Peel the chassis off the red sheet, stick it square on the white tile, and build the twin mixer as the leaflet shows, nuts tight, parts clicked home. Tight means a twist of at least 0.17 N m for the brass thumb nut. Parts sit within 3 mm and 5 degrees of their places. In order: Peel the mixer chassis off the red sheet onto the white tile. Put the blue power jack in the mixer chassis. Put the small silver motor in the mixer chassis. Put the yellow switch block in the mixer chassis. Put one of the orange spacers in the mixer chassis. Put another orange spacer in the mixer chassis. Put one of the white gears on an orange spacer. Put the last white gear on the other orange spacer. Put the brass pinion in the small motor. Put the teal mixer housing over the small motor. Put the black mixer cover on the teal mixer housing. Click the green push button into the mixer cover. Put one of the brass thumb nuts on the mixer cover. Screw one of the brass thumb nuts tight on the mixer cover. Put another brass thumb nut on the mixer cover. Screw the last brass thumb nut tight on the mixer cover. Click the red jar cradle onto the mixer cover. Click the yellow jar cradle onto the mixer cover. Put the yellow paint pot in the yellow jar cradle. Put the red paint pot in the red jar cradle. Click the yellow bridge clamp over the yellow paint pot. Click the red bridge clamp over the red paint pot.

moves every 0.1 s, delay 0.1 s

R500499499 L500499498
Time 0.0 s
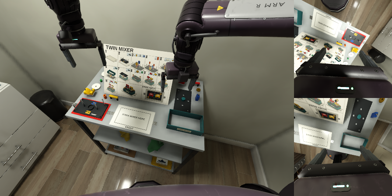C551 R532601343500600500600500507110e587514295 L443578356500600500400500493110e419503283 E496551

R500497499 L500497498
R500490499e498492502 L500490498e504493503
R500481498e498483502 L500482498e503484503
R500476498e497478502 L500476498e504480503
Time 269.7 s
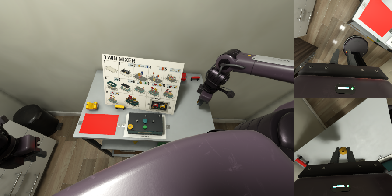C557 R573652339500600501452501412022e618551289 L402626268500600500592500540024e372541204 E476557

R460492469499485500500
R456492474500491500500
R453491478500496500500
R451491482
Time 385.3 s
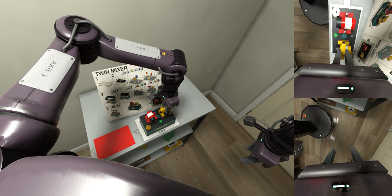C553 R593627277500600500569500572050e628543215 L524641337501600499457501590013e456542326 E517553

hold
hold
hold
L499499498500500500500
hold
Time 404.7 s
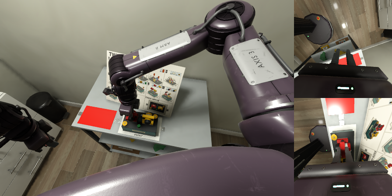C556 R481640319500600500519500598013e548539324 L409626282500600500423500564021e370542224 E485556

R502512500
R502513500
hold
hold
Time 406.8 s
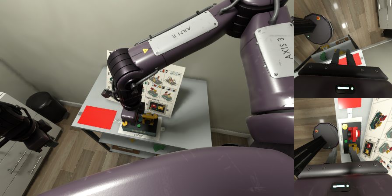C556 R488623304500600500519500598040e553527322 L409626282500600500423500564021e370542223 E485556

R510489479e502482494
R507492486e501486495
R504496492
hold
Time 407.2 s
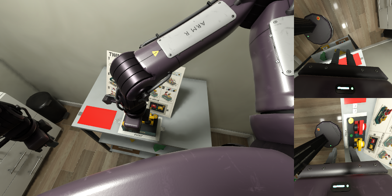C556 R491619296500600500519500598040e555520320 L409626282500600500423500564021e370542224 E485556

hold
hold
hold
hold
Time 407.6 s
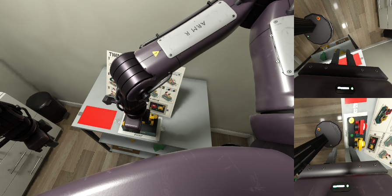C556 R491619296500600500519500598040e555520319 L409626282500600500423500564021e370542223 E485556

hold
hold
hold
hold
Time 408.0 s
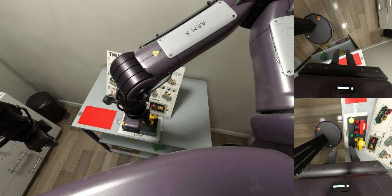C556 R491619296500600500519500598040e555520319 L409626282500600500423500564021e370542223 E485556

hold
hold
hold
hold
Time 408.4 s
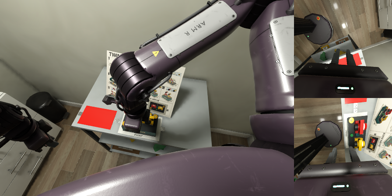C556 R491619296500600500519500598040e555520319 L409626282500600500423500564021e370542223 E485556

done
